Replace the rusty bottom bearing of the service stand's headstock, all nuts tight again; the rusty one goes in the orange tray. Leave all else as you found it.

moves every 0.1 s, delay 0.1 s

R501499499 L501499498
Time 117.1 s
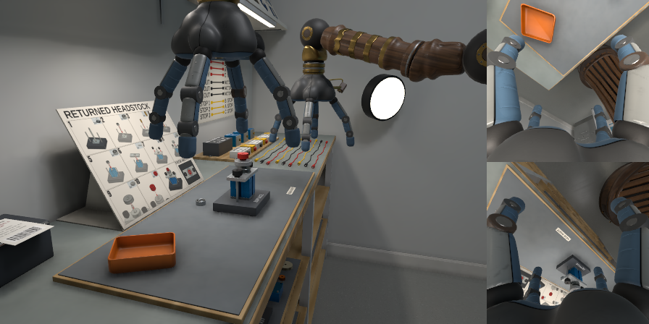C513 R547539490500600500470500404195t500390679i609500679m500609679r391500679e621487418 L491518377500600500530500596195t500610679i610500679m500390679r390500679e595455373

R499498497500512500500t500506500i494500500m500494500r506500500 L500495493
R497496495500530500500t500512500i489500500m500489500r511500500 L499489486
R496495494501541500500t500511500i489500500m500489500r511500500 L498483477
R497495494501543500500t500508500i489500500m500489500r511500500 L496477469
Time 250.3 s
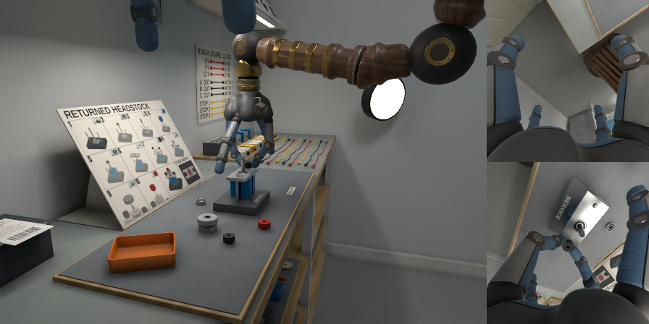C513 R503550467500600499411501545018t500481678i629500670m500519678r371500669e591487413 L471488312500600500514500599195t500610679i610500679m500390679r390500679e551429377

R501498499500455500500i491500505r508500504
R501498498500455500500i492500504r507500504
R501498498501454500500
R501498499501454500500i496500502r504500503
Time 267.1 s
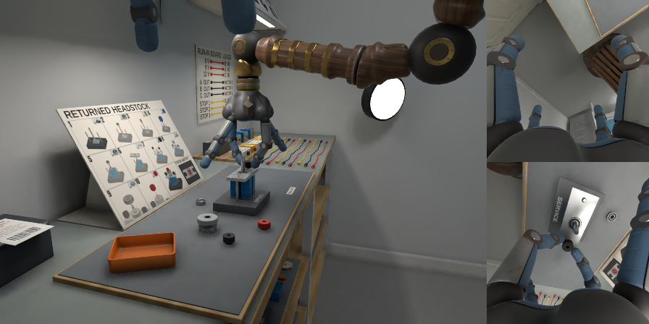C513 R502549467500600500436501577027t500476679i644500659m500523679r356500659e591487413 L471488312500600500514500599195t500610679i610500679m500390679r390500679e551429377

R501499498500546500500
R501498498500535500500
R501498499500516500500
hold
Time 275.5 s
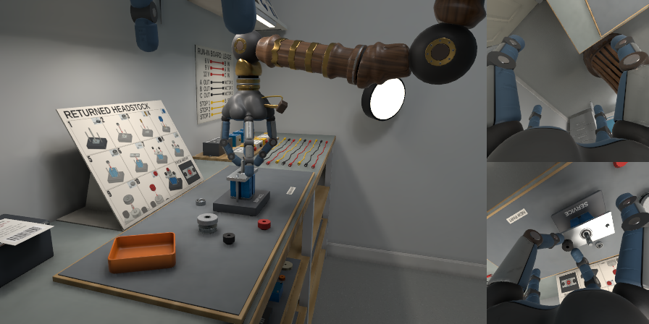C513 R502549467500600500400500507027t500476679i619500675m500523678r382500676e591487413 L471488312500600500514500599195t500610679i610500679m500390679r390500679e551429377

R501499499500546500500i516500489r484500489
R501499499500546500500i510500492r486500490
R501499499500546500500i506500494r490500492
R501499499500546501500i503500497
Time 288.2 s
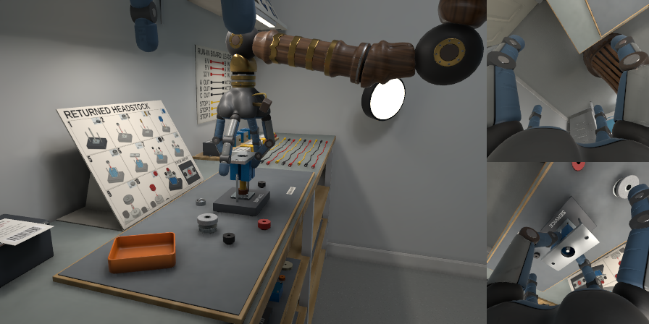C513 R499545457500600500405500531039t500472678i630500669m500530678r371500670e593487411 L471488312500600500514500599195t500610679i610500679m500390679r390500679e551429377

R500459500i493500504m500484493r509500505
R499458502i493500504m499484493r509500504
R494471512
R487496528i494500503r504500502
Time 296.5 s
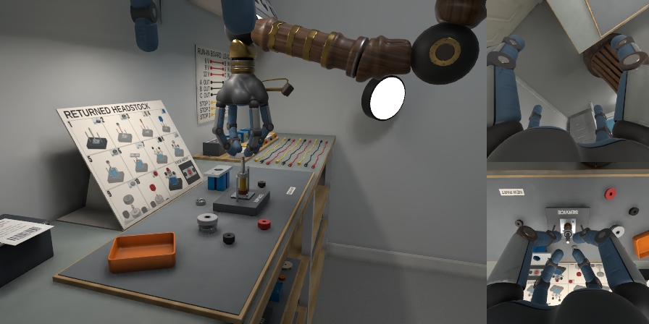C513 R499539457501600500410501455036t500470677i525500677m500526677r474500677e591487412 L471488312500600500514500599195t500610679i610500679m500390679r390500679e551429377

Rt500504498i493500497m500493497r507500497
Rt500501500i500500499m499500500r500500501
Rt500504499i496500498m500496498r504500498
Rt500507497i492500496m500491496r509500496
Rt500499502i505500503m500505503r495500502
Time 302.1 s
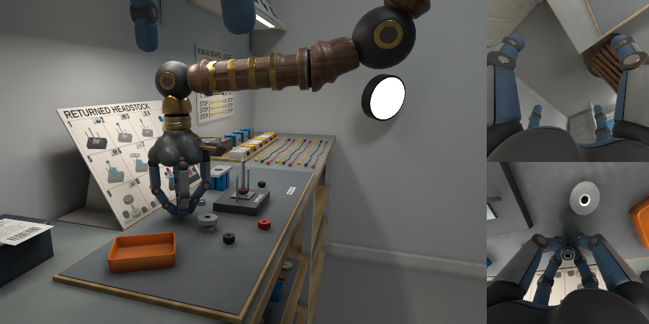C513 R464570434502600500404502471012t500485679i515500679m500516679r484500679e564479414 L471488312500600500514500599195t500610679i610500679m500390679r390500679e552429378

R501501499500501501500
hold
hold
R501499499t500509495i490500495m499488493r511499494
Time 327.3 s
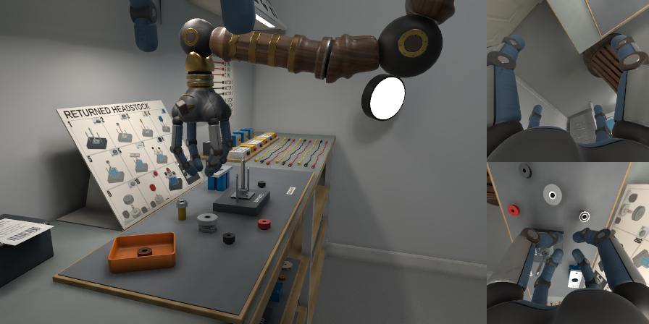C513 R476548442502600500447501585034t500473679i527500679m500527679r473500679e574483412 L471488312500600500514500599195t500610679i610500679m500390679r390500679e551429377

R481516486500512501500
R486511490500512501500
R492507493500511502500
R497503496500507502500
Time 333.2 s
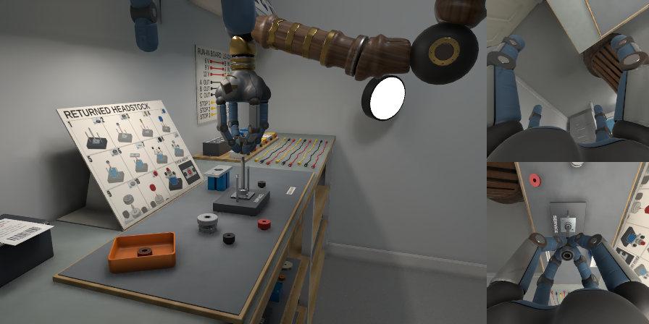C513 R499538457500600499455501589012t500484679i515500679m500516678r483500679e591487411 L471488312500600500514500599195t500610679i610500679m500390679r390500679e551429377

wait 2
R500500498
R500502498
R500505499
R500507499
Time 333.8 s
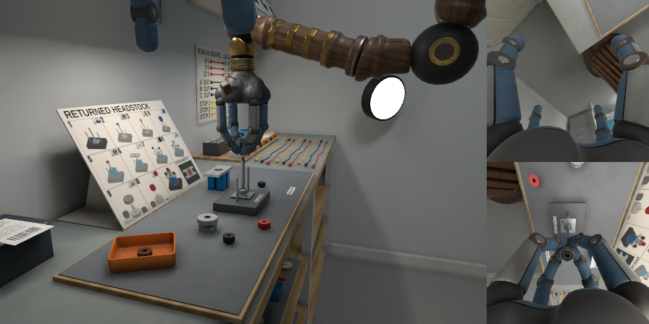C513 R499538457500600499455501589012t500484679i515500679m500516678r483500679e591487411 L471488312500600500514500599195t500610679i610500679m500390679r390500679e551429377

R501508499i488500494r512500494
R501507498
R501504499
hold
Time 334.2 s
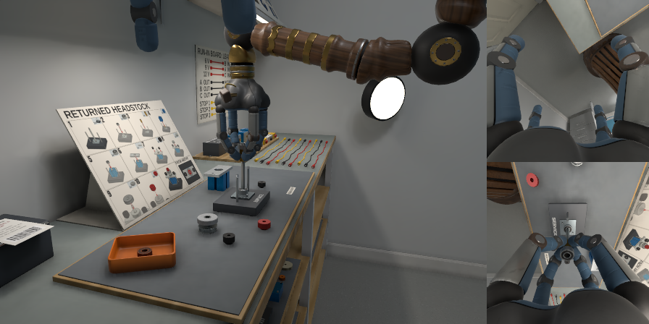C513 R499543457501600499455501590012t500484679i515500679m500516678r483500679e591487411 L471488312500600500514500599195t500610679i610500679m500390679r390500679e551429377

R501499499500500501500
hold
R501499498
R501505498
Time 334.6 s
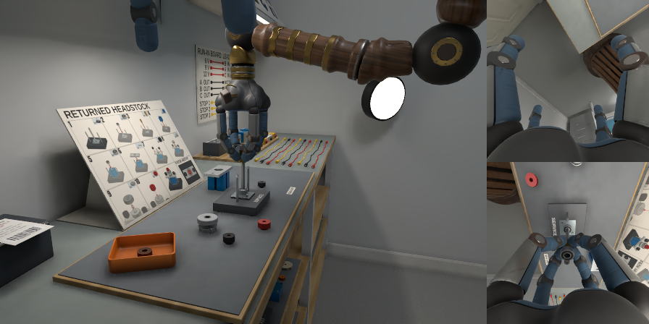C513 R499543457500600499455501589012t500484679i515499679m500516678r483500679e592487411 L471488312500600500514500599195t500610679i610500679m500390679r390500679e551429377

R501513499
R501520499
R501525499
R501526498
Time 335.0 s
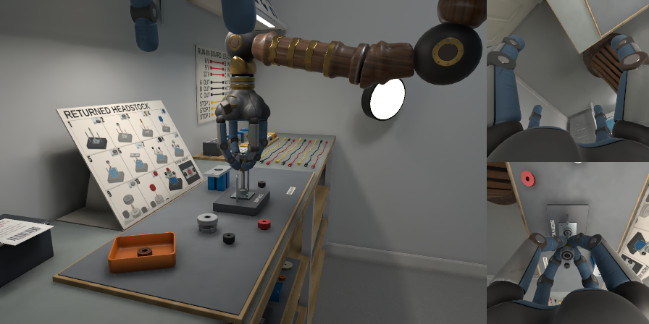C513 R499550457500600499455501589012t500484679i515500679m500516678r483500679e592487411 L471488312500600500514500599195t500610679i610500679m500390679r390500679e551429377

R501523498
R501517499
R501512499
hold
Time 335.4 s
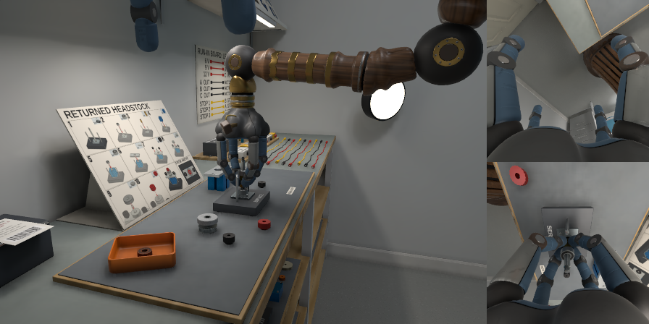C513 R499559457500600499455501589012t500484679i515500679m500516678r483500679e592487411 L471488312500600500514500599195t500610679i610500679m500390679r390500679e551429377

R501500498
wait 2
Rt500504498i494500497m500494497r506500497
Rt500499500i499500500m500499500r501500500
Ri501500500m500501500r499500500
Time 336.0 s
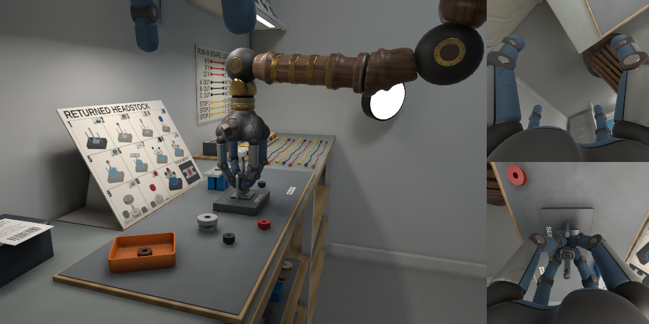C513 R499561457500600499455501589013t500484679i515500679m500516678r483500679e593487411 L471488312500600500514500599195t500610679i610500679m500390679r390500679e551429377

R501500499t500498500i502500500m500501500r499500500
Ri502500499m500502499r498500499
Rt500497500i503500500m500503500r497500500
Rt500492500i510500500m500509500r492500500
Rt500491500i511500500m500510500r491500500
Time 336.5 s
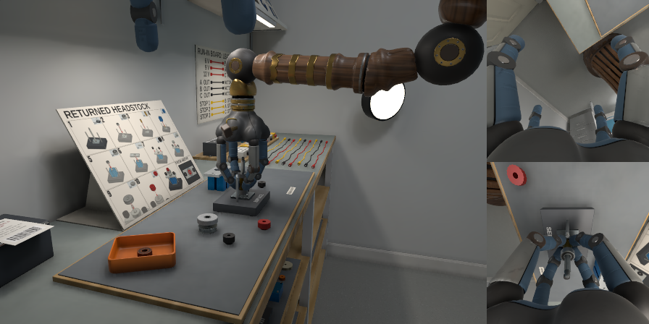C513 R499561457500600499455501589019t500481679i518500679m500519679r480500679e593487411 L471488312500600500514500599195t500610679i610500679m500390679r390500679e551429377

Rt500493500
hold
hold
hold
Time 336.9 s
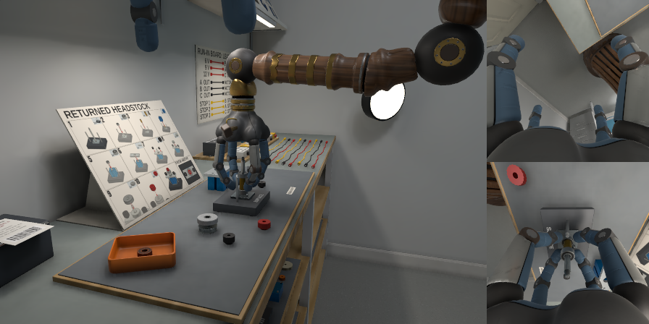C513 R499561457500600499455501589038t500471679i528500679m500529679r471500679e593487411 L471488312500600500514500599195t500610679i610500679m500390679r390500679e551429377

R501494499
R501486499
R501478499
R501471499
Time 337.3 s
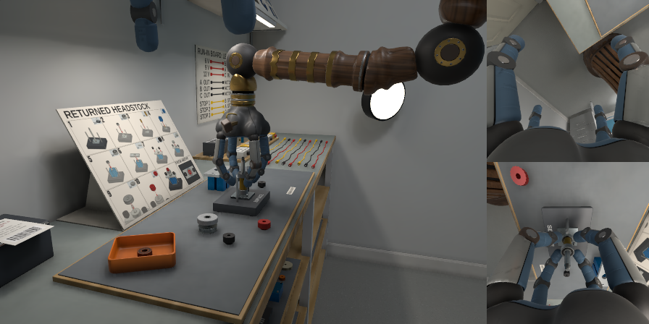C513 R499558457500600499455500589038t500471679i529500679m500529679r471500679e593487411 L471488312500600500514500599195t500610679i610500679m500390679r390500679e551429377

R501467499
R500467499
R500470499
R501475499
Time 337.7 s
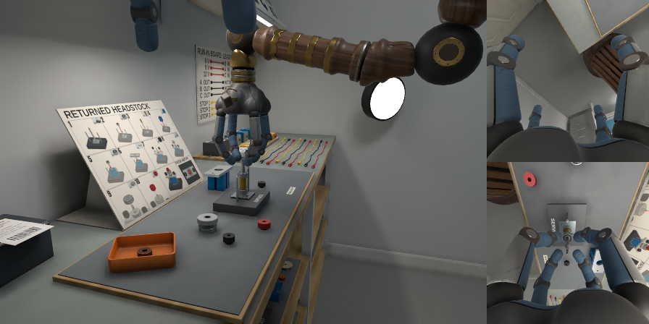C513 R499543457499600499455500589038t500471679i529500679m500529679r471500679e592487411 L471488312500600500514500599195t500610679i610500679m500390679r390500679e551429377

R501484499
R501493499
hold
hold
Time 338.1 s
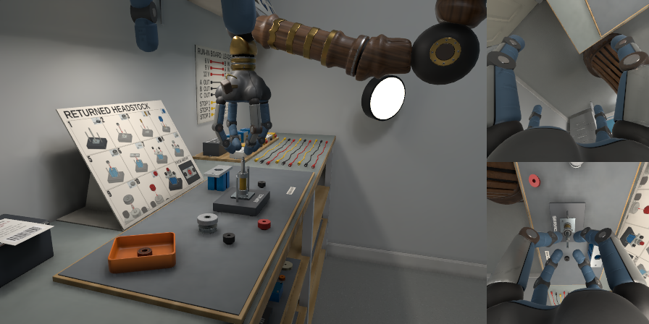C513 R499538457500600499455500589038t500471679i529500679m500529679r471500679e591487411 L471488312500600500514500599195t500610679i610500679m500390679r390500679e551429377

Rt500499500i501500500r499500500
Rt500488504i517500505m500511504r483500505
Rt500462508i556500507m500538508r445500507
Rt500439504i593500491m500563504r407500491
Rt500439496i590500477m500565496r410500477
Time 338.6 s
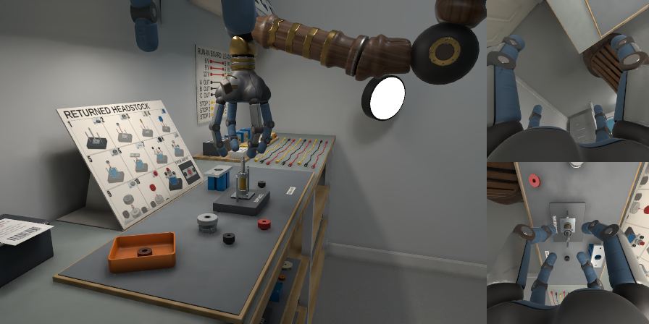C513 R499538457500600499455501589090t500444686i566500687m500554686r434500687e591487411 L471488312500600500514500599195t500610679i610500679m500390679r390500679e551429377

Rt500458492i555500477m500544492r445500477
Rt500479494r478500486
Ri513500490r487500490
hold
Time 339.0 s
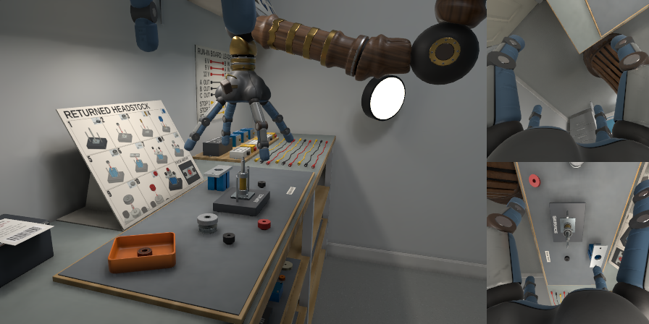C513 R499538457500600499455501589195t500390679i638500664m500608679r362500664e591487411 L471488312500600500514500599195t500610679i610500679m500390679r390500679e551429377

Rt500501500
R499498502500498500500t500511500m500496500
R495497509500493500500t500514500m500490500
R492496516500489500500t500512500m500489500
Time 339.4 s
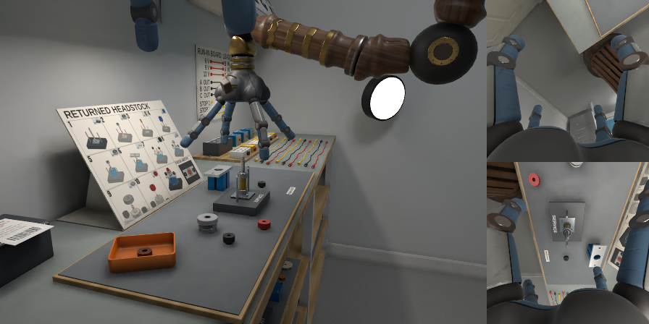C513 R498537458500600499453501588190t500396679i646500658m500606679r355500659e590487411 L471488312500600500514500599195t500610679i610500679m500390679r390500679e551429377

R491495521500488500500t500507500m500489500
R491495522501489500500t500505500m500489500
R490495521501489500500t500504500m500489500
R491495521501488500500t500506500m500489500
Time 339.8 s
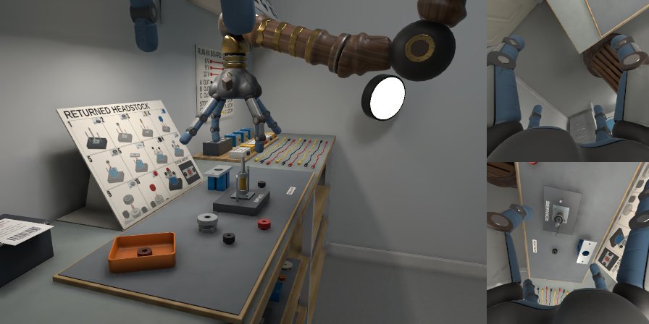C513 R494536467500600499438501578164t500407679i646500658m500591679r355500659e583485415 L471488312500600500514500599195t500610679i610500679m500390679r390500679e551429377

R491495521500488500500t500507500m500489500
R490496520500488501500t500508500m500489500
R490498521501489501500t500508500m500489500
R490501521501489500500t500508500m500489500
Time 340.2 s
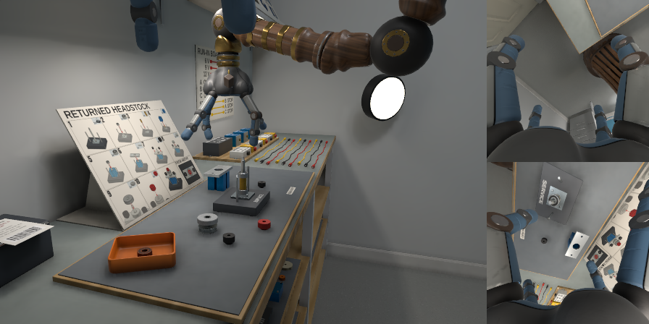C513 R489535477500600499424501565141t500416679i646500658m500577679r355500659e575483419 L471488312500600500514500599195t500610679i610500679m500390679r390500679e551429377

R491503521501488500500t500508500m500489500
R491505520501488500500t500508500m500488500
R491507519501489501500t500508500m500488500
R492510517500489501500t500509500m500488500
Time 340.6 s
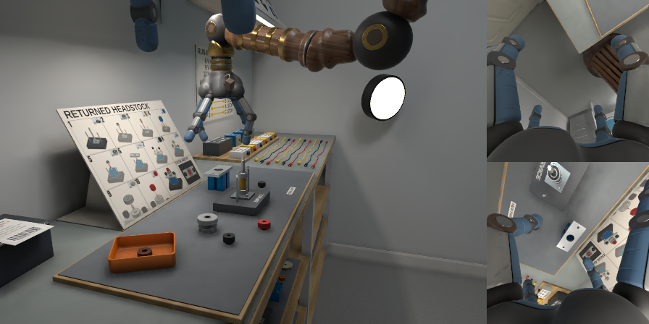C513 R484537487501600499413501550117t500427679i646500658m500563679r355500659e568479425 L471488312500600500514500599195t500610679i610500679m500390679r390500679e551429377

R494515515500488500500t500511500m500487500
R495518511501489500500t500512500m500487500
R497521506501492501500t500512500m500493500
R499520501501495501500t500512500m500494500
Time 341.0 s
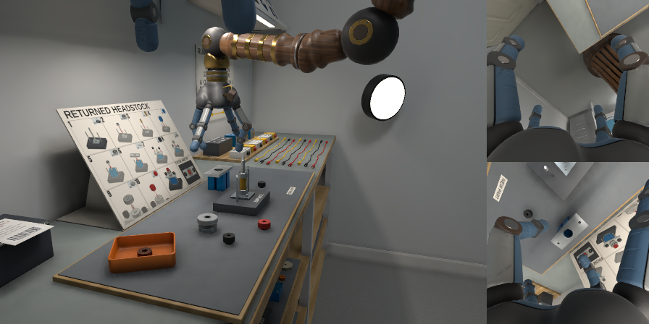C513 R481545493501600499406501535087t500441679i646500658m500548679r355500659e564477430 L471488312500600500514500599195t500610679i610500679m500390679r390500679e551429377

R501516499t500513500m500496500
R501510499t500501499m500496499
Rt500503499i498500501m500492498r501500500
Rt500505500i500500499m500499500r499500499
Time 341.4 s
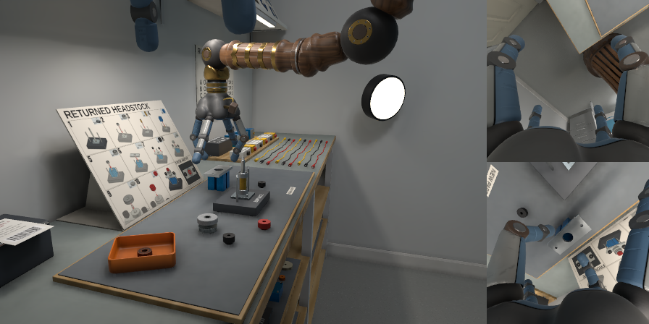C513 R481552494501600499405501532072t500451679i646500658m500543679r355500659e563476430 L471488312500600500514500599195t500610679i610500679m500390679r390500679e551429377

R501499498t500504500
Rt500504501
Rt500502500i505500496r496500496
hold
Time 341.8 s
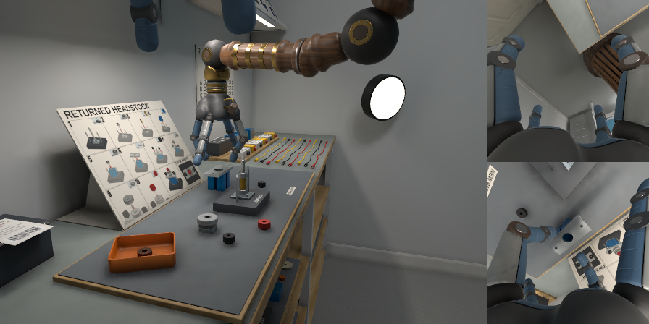C513 R481552494501600500405501532066t500457679i641500662m500542679r357500660e564477430 L471488312500600500514500599195t500610679i610500679m500390679r390500679e551429377

hold
Ri504500497r496500496
hold
hold
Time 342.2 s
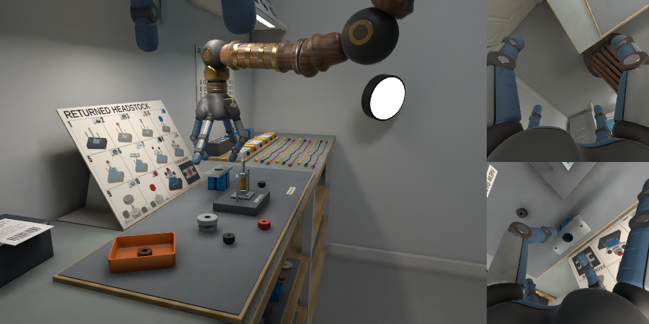C513 R481552494501600500405501532065t500458679i645500659m500542679r357500660e564477430 L471488312500600500514500599195t500610679i610500679m500390679r390500679e551429377

R501507499i501500499
R501516500
R501520500
R500519499
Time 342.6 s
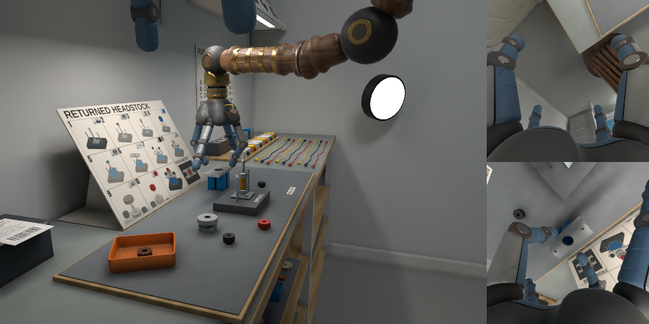C513 R481557494501600499405501532065t500458679i646500657m500542679r357500660e563476430 L471488312500600500514500599195t500610679i610500679m500390679r390500679e551429377

R501516499
R502513499
R502509498
R501505498
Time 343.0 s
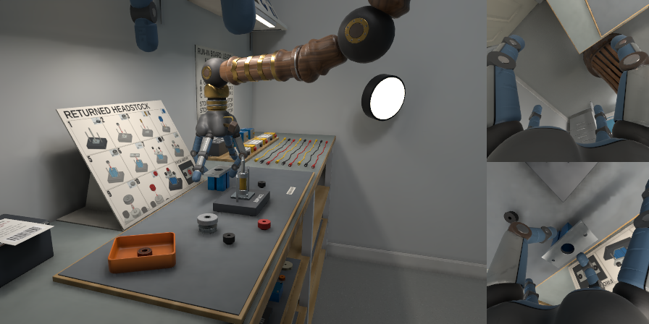C513 R481564494501600499405501532065t500458679i646500657m500542679r357500660e562476431 L471488312500600500514500599195t500610679i610500679m500390679r390500679e551429377

R501502499
hold
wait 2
Rt500504500m500495500r497500497
hold
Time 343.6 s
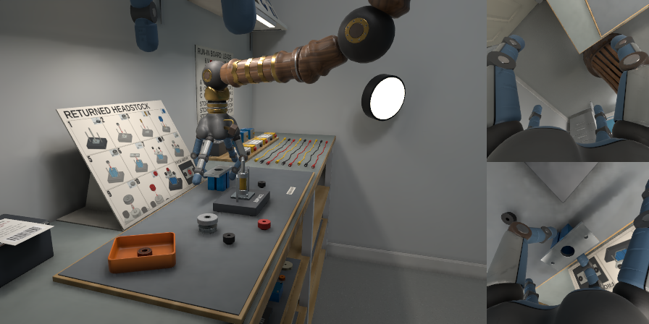C513 R481566494501600500405501532065t500458679i646500657m500542679r357500660e562476431 L471488312500600500514500599195t500610679i610500679m500390679r390500679e551429377

Rt500504500m500494500
Rt500504500m500494500
Rt500504500m500494500
Rt500504500m500494500
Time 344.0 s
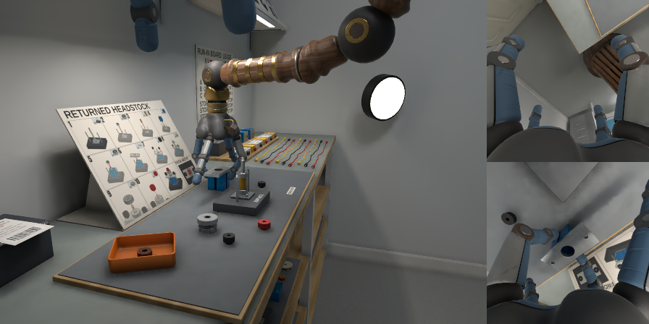C513 R481566494501600500405501532053t500463679i646500657m500536679r358500661e562476431 L471488312500600500514500599195t500610679i610500679m500390679r390500679e551429377

Rt500504500m500494499
Rt500504500m500497499
Rt500505500m500499499
Rt500501500m500497499
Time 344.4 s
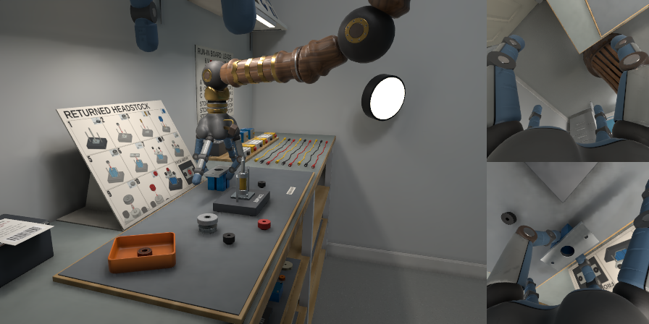C513 R481566494500600500405501532044t500468679i646500657m500531679r358500661e562476431 L471488312500600500514500599195t500610679i610500679m500390679r390500679e551429377

Rt500504498i497500503m500490496r497500498
Rt500508496i493500506m500483493r501500501
Rt500511494i493500506m500480491r506500505
Ri492500506m500482491r508500506
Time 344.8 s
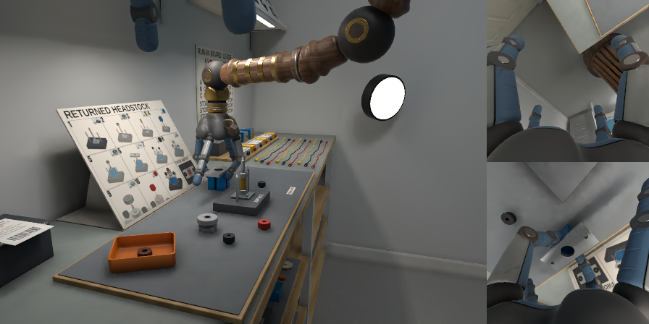C513 R481566494501600500405501532040t500469678i642500661m500529679r358500661e562476431 L471488312500600500514500599195t500610679i610500679m500390679r390500679e551429377

R501492498t500511495i492500506r509500507
R501481498i492500506m500483492r507500505
R503469493i492500505r507500505
R508460485i492500505r504500503
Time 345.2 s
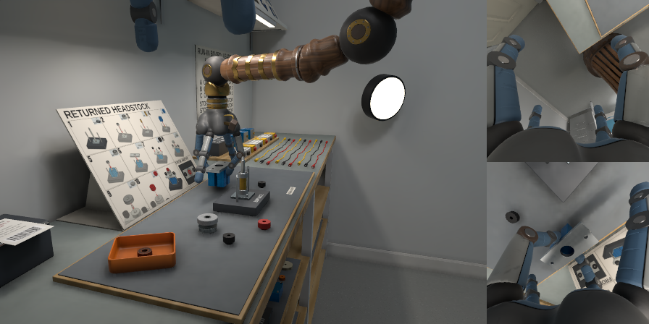C513 R481562494500600500405501532039t500470678i634500667m500528678r367500668e563476431 L471488312500600500514500599195t500610679i610500679m500390679r390500679e551429377

R512458475i492500505r503500502
R516460467i492500505r501500500
R518463463
R519464462
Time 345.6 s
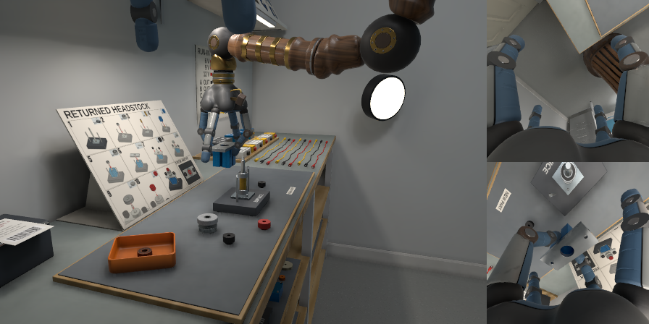C513 R486545484500600500405500532039t500470678i624500674m500528678r373500673e572481424 L471488312500600500514500599195t500610679i610500679m500390679r390500679e551429377

R519465462
R519468460
R519480461
R517498464
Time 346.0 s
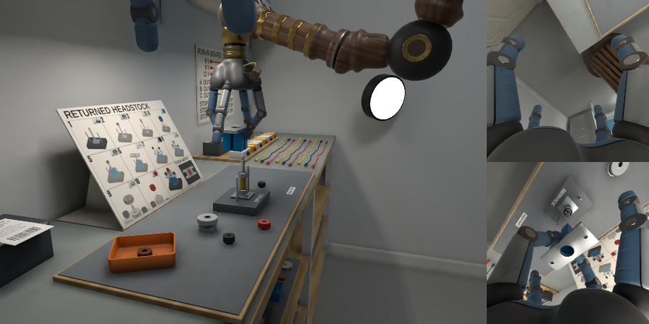C513 R494531468500600501405499532039t500470678i621500676m500528678r377500675e582485416 L471488312500600500514500599195t500610679i610500679m500390679r390500679e551429377

R512515474
R506524488
R502524497
R501518499
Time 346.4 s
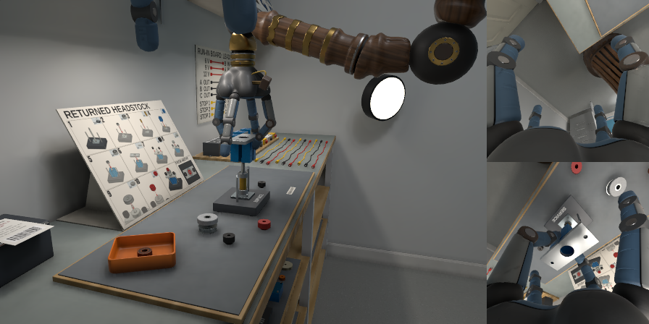C513 R499537457501600500405501532039t500470678i621500676m500528678r378500675e590487412 L471488312500600500514500599195t500610679i610500679m500390679r390500679e551429377

R501509499
R501502498
hold
hold
